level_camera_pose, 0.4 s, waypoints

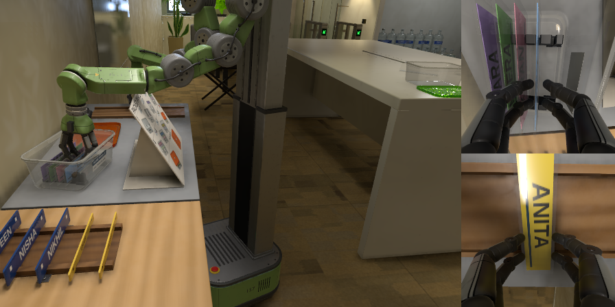R -462 521 1766, 0 100 0, -98 0 -18, 42, tips 18 -28 147, 18 30 147, -18 30 147, -18 -31 147. L -476 486 1021, -9 100 1, 99 9 -10, 13, tips 19 15 147, 18 -15 147, -18 -14 147, -18 15 147. Base. Camera 1410, 1 41 91, 100 -3 0
R385630691500600500402500482042t500500500i500500500m500500500r500500500 L381622505491600501599509490013t500500500i500500500m500500500r500500500 B500500500

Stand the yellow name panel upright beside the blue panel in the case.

R383625685483598487405480476028t500518494i500474492m500475492r500526492 L381611506497600501599503490013t500501500i500499500m500499500
